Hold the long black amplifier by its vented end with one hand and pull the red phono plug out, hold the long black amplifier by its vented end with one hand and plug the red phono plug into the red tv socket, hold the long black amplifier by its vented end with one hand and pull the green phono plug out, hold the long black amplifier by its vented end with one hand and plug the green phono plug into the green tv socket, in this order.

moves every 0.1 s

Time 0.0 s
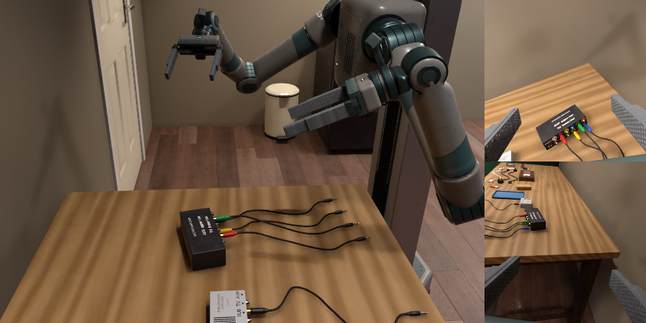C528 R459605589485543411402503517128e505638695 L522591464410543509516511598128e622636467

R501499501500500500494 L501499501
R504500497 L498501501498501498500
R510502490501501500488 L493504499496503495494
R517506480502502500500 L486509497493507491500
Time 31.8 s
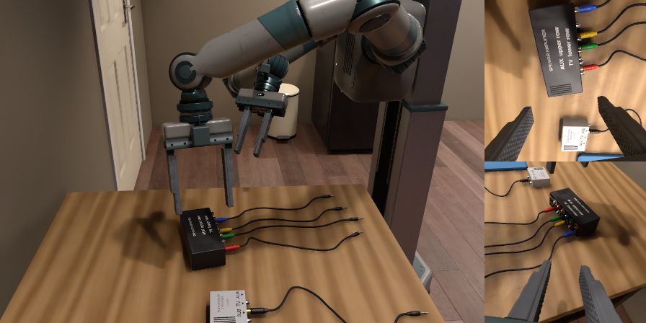C528 R502632512473565429407500536040e498622635 L480629443508596472596500527092e554531465

hold
hold
L501498501
hold
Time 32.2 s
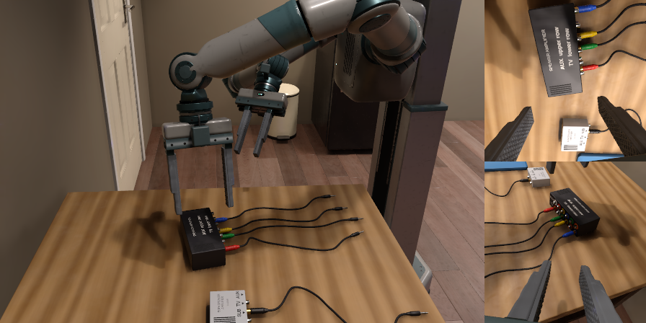C528 R502632512473565429407500536040e498622635 L480629443508596472596500527092e554531465

done
